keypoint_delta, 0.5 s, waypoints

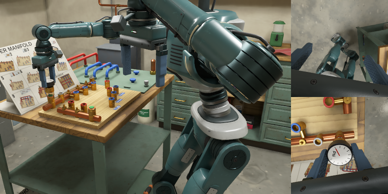R -412 400 1124, 0 100 0, -32 0 -95, 49. L -8 214 648, 0 100 -1, -67 0 74, 110. Base. Camera 1399, 0 39 92, 100 0 0

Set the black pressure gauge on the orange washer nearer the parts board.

R500503499498500494501499504 L500500500 B500500500
